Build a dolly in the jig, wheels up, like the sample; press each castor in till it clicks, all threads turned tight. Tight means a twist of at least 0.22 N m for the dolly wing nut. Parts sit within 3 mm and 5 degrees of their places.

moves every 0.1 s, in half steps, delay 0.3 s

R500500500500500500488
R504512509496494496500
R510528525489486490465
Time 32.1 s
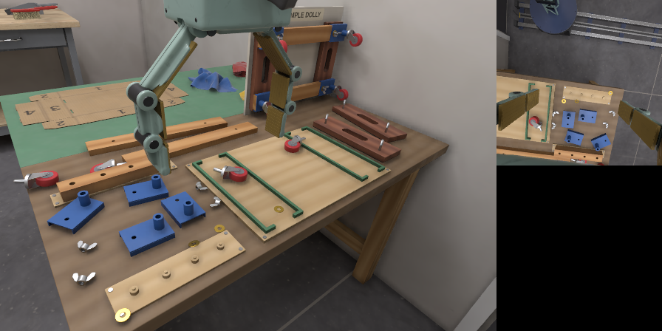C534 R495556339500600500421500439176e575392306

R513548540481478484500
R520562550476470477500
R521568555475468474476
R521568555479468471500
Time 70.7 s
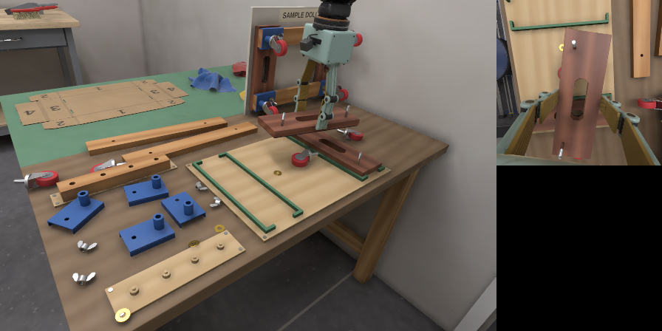C534 R551591456498600500452499588099e585432370

R437494435496436503500
R437496435497436501500
R437496435496436498500
R437496435496436500500
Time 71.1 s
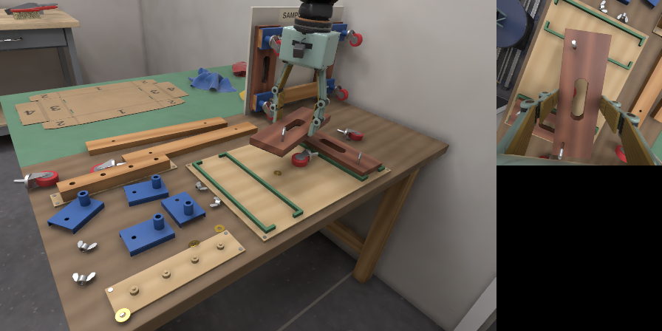C534 R535591440498600498412499547099e574427362

R437494435497436501500
R438498435497436501500
R439506434497436501500
R440520436497438501500
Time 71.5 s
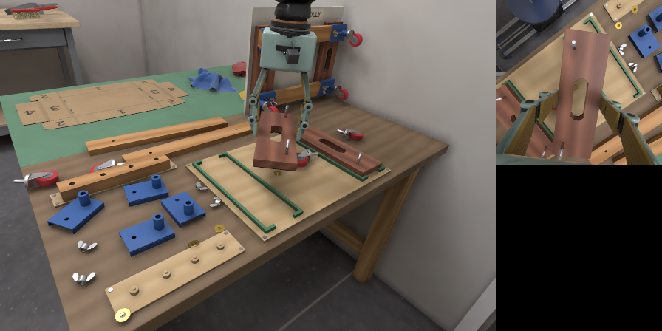C534 R521591426500600496400500498099e564425354

R449550445497448501500
R460576460497462501500
R477574479497480501500
R493550492499494502500
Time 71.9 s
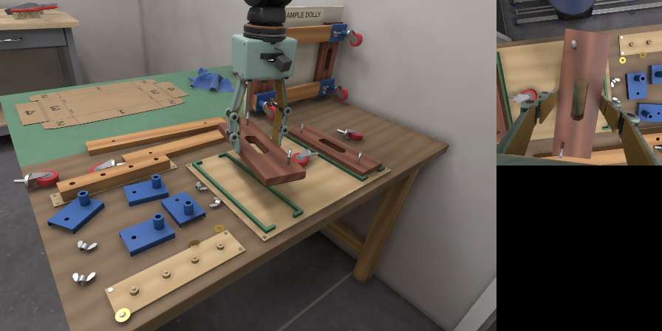C534 R508595411503600496413500451099e553426349

R500522500
R501504503501500503500
hold
hold
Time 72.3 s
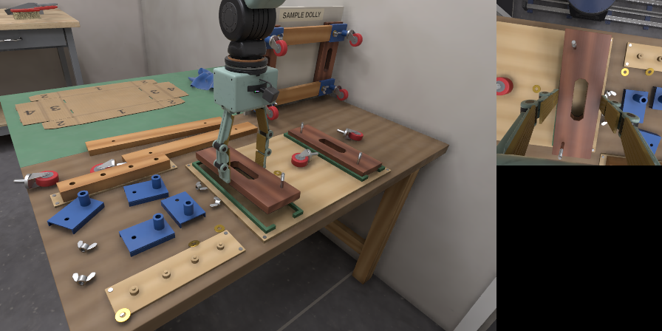C534 R504609407503600496421500439099e548434351

hold
hold
hold
hold
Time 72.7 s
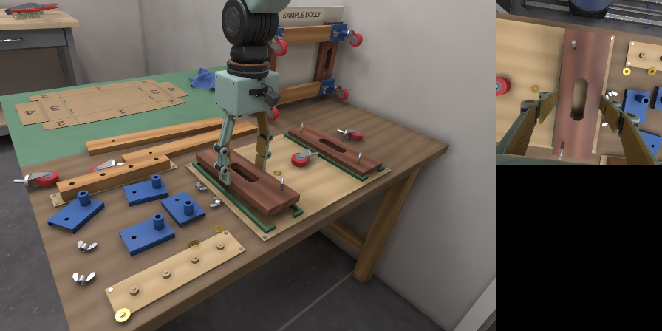C534 R504609407503600496421500439099e548434351

hold
R502498501
R503502499
R503506499
R502506501
R502506501
R500508500
R500508500
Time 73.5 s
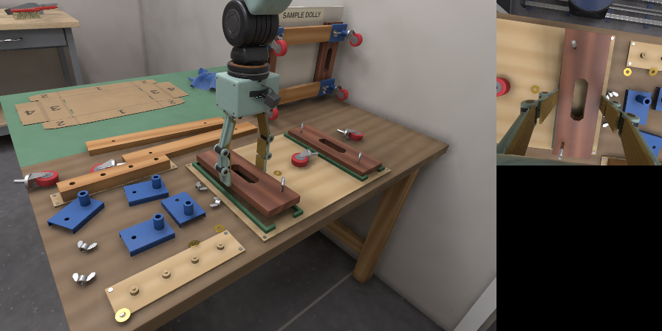C534 R504611407503600496421500439099e548435352

R501506498502500501500
R501506498
R502506496504500502500
R501506498503500504500
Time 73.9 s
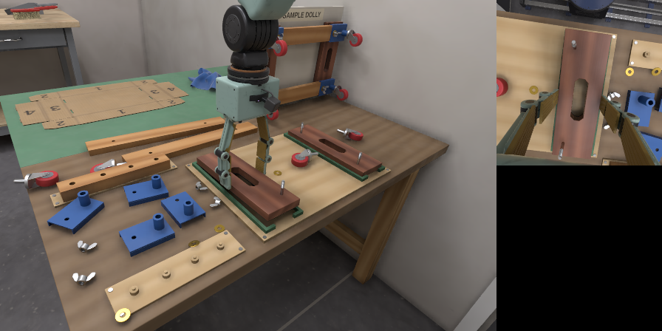C534 R504613408503600496421500439099e547436353

R501504498504500504500
R501504498
hold
hold
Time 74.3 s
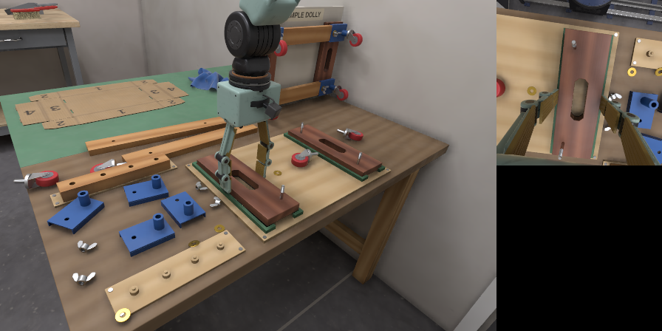C534 R505615407501600498421500439099e547436352

hold
R500500500500500500521
hold
hold
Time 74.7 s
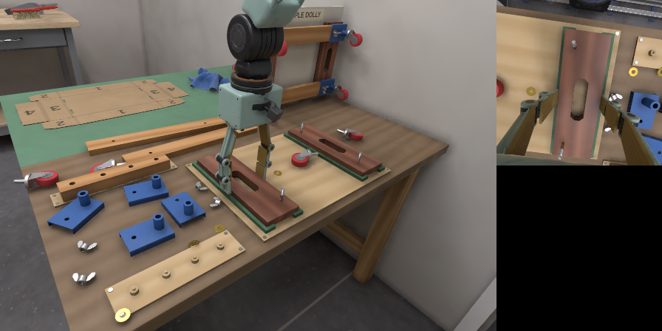C534 R505616407500600500421500439099e547435352

hold
hold
hold
hold
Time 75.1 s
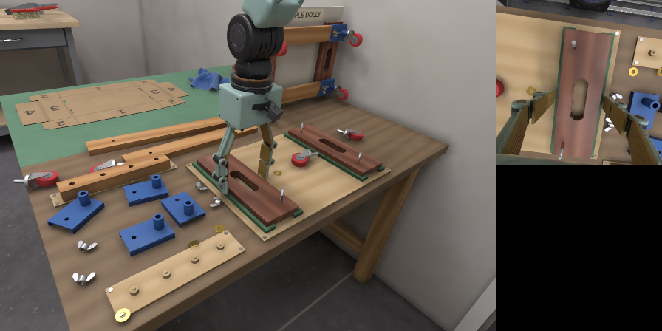C534 R505616407500600500421500439121e547435352

hold
R500478500
R498454504500502500497
R491430518500514500500
R481426538500528500490
R469442561498544499500
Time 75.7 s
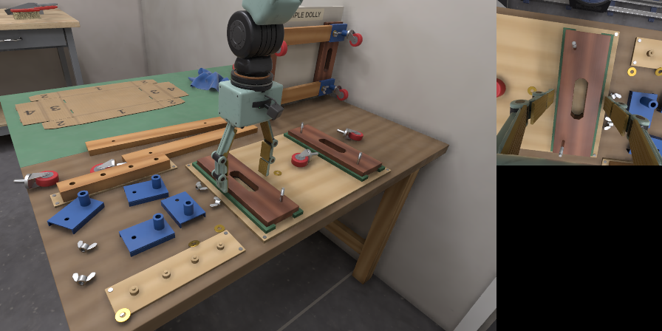C534 R505611407500600500420500440120e549432351

R460466580498558499494
R455490589498564499500
R455500589502564501494
R455502589504564502500
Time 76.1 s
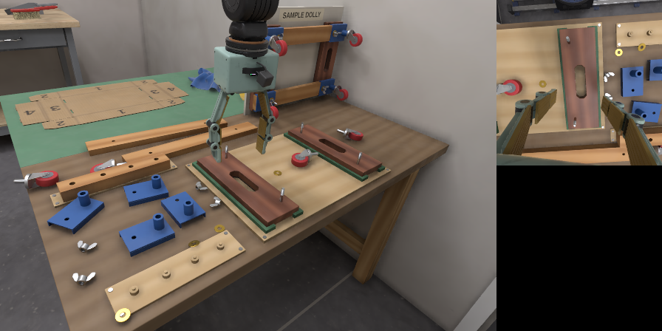C534 R500598417500600500408500462107e551430350

R455504589504564502494
R455504589504564502500
R456504588504564502495
R458504584504562502500
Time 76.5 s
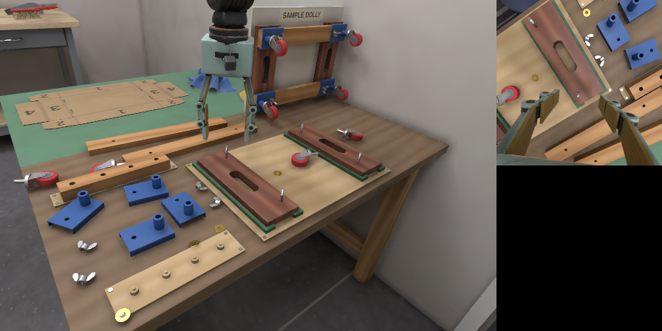C534 R490598436501600498400501510095e547443358

R460506579505556503496
R463510573505550503500
R466514563504546502500
R473522549504536502500
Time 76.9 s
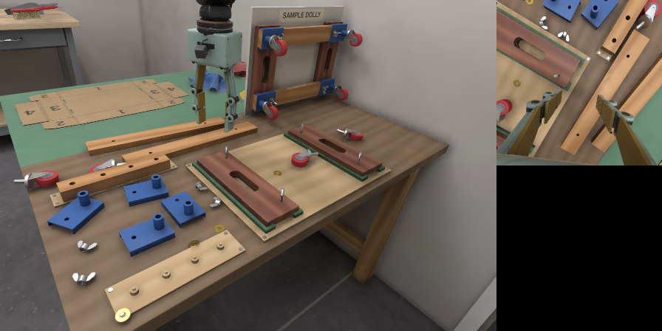C534 R481597454501600498416502554083e543463367

R482524536505524503500
R492516521505512503500
R498508508504504502497
R499500502502500501497
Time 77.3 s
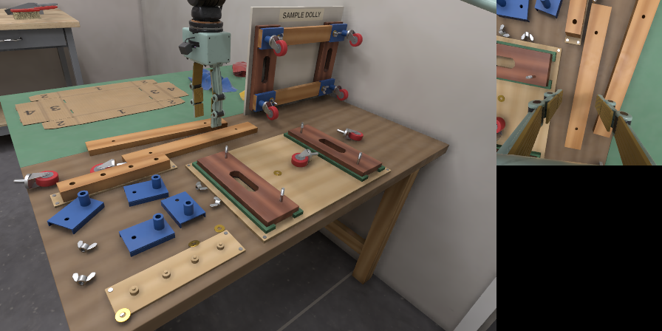C534 R474600466501600498436502577082e540486374

hold
hold
hold
R500502500
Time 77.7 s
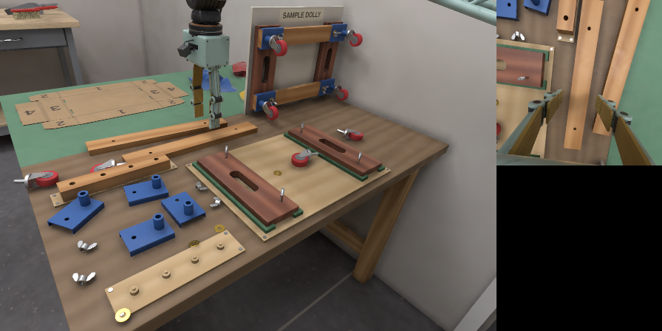C534 R474602468500600500439500579079e540489374

hold
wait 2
R497524501
R496548500
R494570499
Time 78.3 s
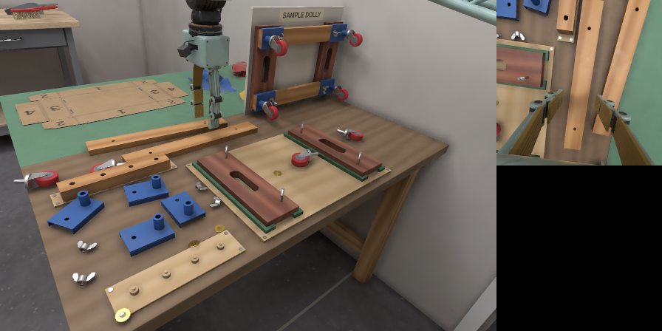C534 R474602468500600500439500579079e540489374

R496568498
R497554501
R500536500
R500514500
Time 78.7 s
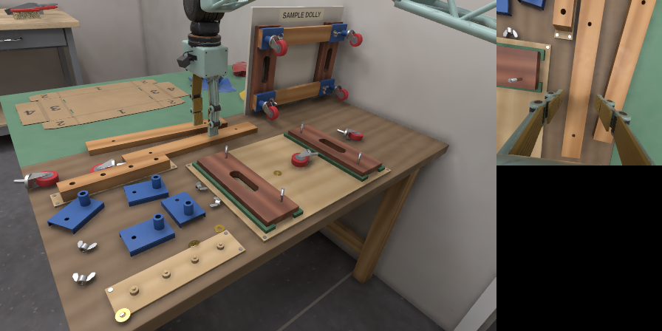C534 R473613468500600499439501579079e538498376

hold
hold
R500500500500500500467
hold
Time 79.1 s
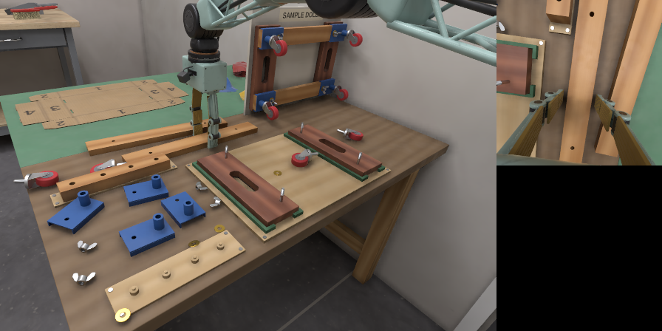C534 R473619468500600500439500579079e538501376

hold
hold
hold
hold
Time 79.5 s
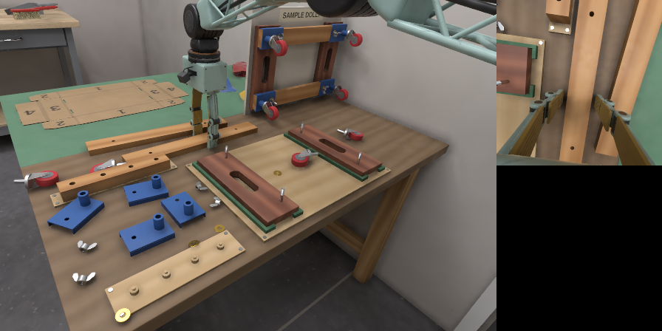C534 R473619468500600500439500579067e538501376

hold
hold
R500476500
R503448499
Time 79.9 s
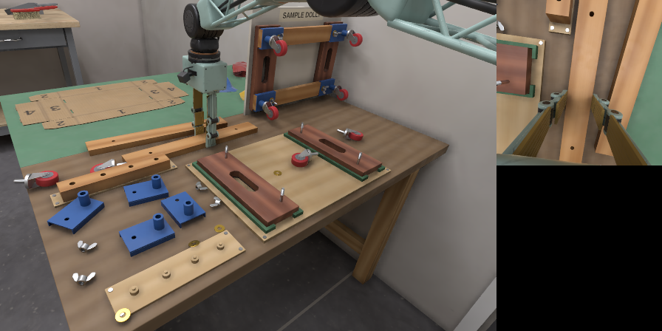C534 R473619468500600500439500579057e538501376

R513414491
R529402483
R547414474
R562438466
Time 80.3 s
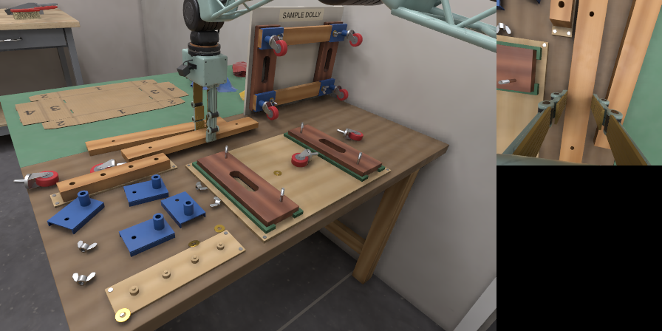C534 R473612468500600500439500579057e538497375

R573468458
R582480454
R590490451
R597496446
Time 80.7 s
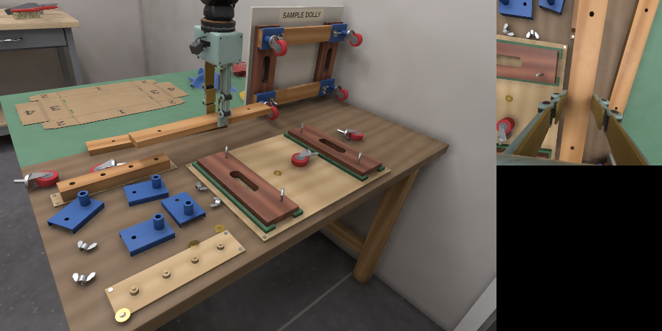C534 R484597461499600501439499579057e545469371

R603496442
R604496440
R604496440
R603498442
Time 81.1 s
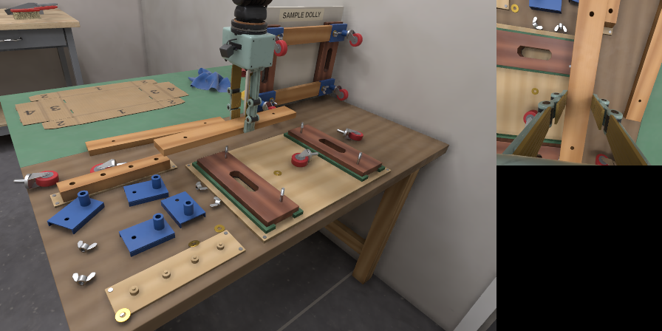C534 R504596450499600502439498579057e555447366

R603498442495500497500
R603498442
R603498442
R605500443
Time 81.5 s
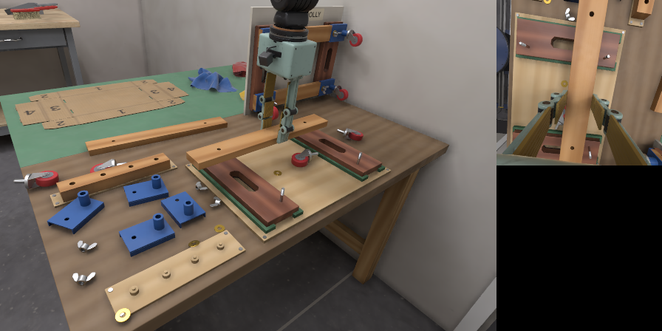C534 R527596437499600502439498579057e567430361

R601502446
R593506448
R571514462
R544520475
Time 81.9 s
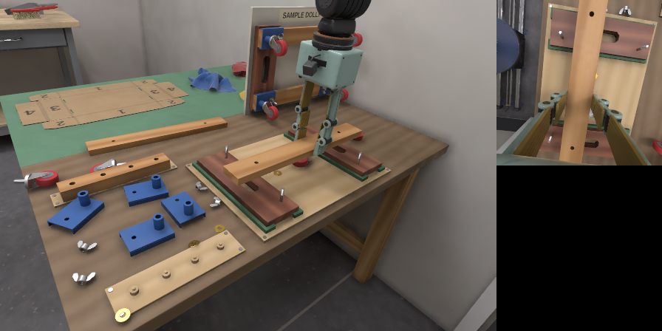C534 R550596424498600502439498579057e579419357

R519516489
R505504498
hold
hold
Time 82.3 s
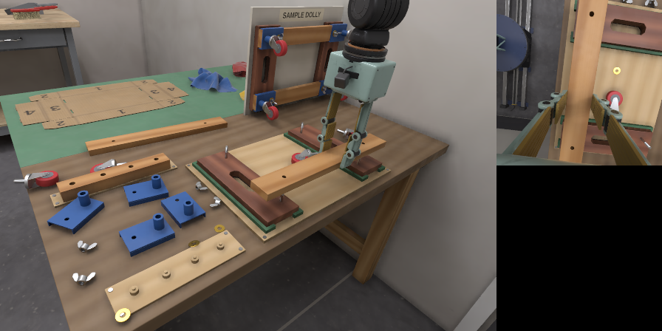C534 R564599416499600500439499579057e587415357

hold
hold
R497500501
R497504501
R500508500
